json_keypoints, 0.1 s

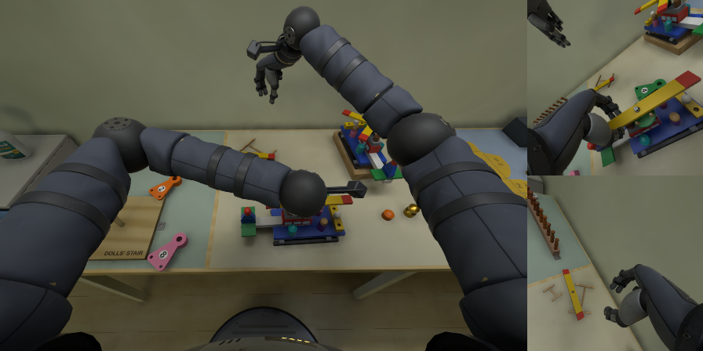R 708 -12 273, 0 0 -100, 86 51 0, 35, tips 15 22 124, 24 71 125, 6 72 125, -9 40 66, -22 39 60. L 414 -68 153, 0 0 -100, -100 -7 0, 20, tips 15 -30 124, 24 -65 125, 6 -65 125, -10 -43 56, -22 -42 51. Base. Head 0 52. Camera 126 0 622, 62 0 -78, 0 -100 0
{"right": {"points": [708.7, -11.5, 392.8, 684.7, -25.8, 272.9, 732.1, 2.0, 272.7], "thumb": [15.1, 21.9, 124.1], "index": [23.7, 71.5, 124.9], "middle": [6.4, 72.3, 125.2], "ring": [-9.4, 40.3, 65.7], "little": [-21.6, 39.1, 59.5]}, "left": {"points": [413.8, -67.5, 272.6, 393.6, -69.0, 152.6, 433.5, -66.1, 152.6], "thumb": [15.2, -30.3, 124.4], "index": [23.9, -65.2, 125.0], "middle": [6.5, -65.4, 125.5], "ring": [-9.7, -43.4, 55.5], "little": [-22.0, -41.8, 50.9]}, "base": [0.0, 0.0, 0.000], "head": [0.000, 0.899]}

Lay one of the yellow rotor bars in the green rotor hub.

{"right": {"points": [708.8, -11.4, 392.8, 684.6, -25.8, 273.0, 732.3, 2.2, 272.7], "thumb": [15.2, 22.1, 124.2], "middle": [6.3, 71.5, 125.3], "ring": [-9.4, 40.4, 65.8], "little": [-21.0, 39.1, 59.3]}, "left": {"points": [414.1, -67.4, 261.9, 401.4, -68.5, 142.0, 426.2, -66.7, 141.9], "thumb": [16.2, -42.7, 121.2], "index": [22.6, -58.9, 123.3], "middle": [6.0, -58.9, 123.4], "ring": [-9.9, -42.9, 55.6], "little": [-21.5, -41.1, 51.2]}, "head": [-0.002, 0.896]}
